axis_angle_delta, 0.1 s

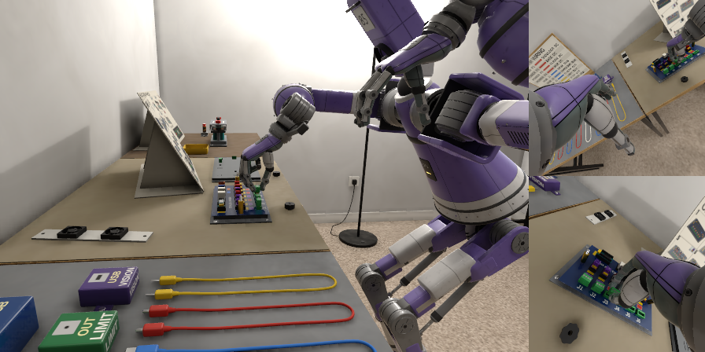R 559 81 54, 0 0 -100, 100 0 0, 8, tips 15 34 124, 24 56 125, 6 57 126, -11 43 56. L 348 367 259, 0 0 -100, -100 0 0, 96, tips 15 12 123, 21 -106 124, 4 -106 125, -13 -107 122. Base. Camera 634 942 317, -10 -96 -26, -99 10 1

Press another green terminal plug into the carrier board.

right position: 0.0 0.0 0.0; gripper: 0.0; thumb: 0.2 1.2 -0.4; index: -0.1 -0.5 -0.2; middle: -0.1 -0.5 -0.3; ring: 0.0 0.0 0.0
left position: 0.0 0.0 0.0; thumb: 0.0 0.0 0.0; middle: 0.0 0.0 0.0
base: 0.0 0.0 0.0
